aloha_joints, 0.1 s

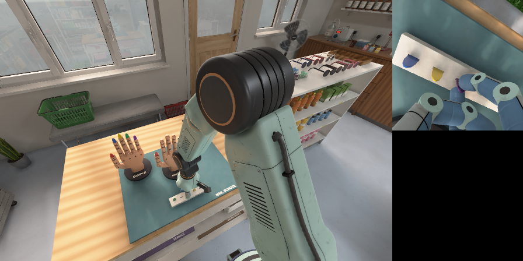R joints -9 23 129 -3 20 -79, 350 59 41, 0 0 -100, -1 100 0, 16, tips 0 28 102, 9 5 146, -9 5 147. Torso joints 276. Base. Camera 47 173 712, 66 -32 -68, -44 -90 0
[-0.157, 0.404, 2.249, -0.057, 0.354, -1.371, 0.11, 0.000, 0.028, 0.102, 0.009, 0.005, 0.146, -0.009, 0.005, 0.147, 0.276, 0.000, 0.000, 0.000]

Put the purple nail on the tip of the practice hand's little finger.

[-0.157, 0.404, 2.249, -0.057, 0.353, -1.371, 0.09, 0.000, 0.028, 0.101, 0.008, 0.004, 0.146, -0.007, 0.004, 0.146, 0.276, 0.000, 0.000, 0.000]
